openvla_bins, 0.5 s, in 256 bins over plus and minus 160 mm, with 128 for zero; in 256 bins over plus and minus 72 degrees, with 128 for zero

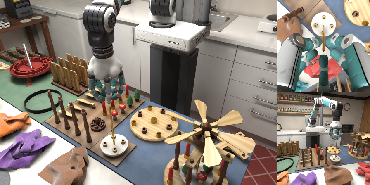R -100 10 741, 2 81 58, 75 37 -55, 24, tips 0 -20 147, 19 -6 147, 12 16 147, -12 16 147, -19 -6 147. Base. Camera 1509, -2 -82 -57

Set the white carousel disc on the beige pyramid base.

132 142 121 128 128 128 39 128 128 128 128 128 128 128 128 128 128 128 128 128 128 128 128 128 128
